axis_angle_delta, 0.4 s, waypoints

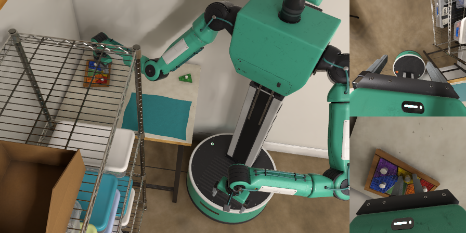R 204 -828 31, 0 0 -100, 21 98 0, 27. L 542 124 166, 0 0 -100, 0 -100 0, 110. Base. Camera 1135 204 1416, -52 -31 -80, -57 82 5

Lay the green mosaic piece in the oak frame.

right position: -2.1 3.3 4.1; rotation: 0.01 0.02 -1.00 4.4
left position: 0.0 0.0 0.0; rotation: -0.75 -0.65 -0.08 0.1
base: 0.0 0.0 0.0
